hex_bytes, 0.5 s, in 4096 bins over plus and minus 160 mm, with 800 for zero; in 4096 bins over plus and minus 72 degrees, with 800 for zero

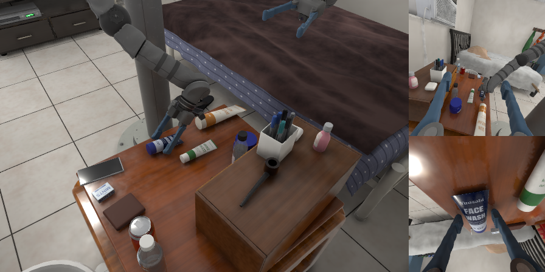R -150 786 738, -53 76 -37, 58 0 -81, 73. L 255 399 907, -74 14 -66, -67 -6 74, 124. Camera 812, 1 71 70, 100 -1 0

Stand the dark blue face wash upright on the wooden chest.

7FF7FF800800800800A31800800800800800800000
